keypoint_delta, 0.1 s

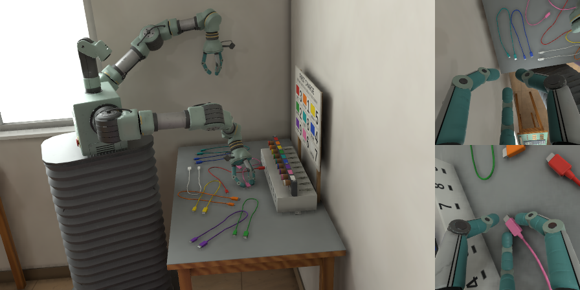R 71 883 1650, 25 77 -59, -32 64 70, 29, tips 0 -23 147, 20 10 146, -19 10 146. L -47 495 2044, 0 100 0, 37 0 -93, 30, tips 0 23 147, 20 -11 147, -20 -11 147. Camera 902, -3 39 92, 100 7 0

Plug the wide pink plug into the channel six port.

R499520527486459464497484466t500499501i502507502m495506503 L501501500501499497497499505t500500500i501500500m500500500
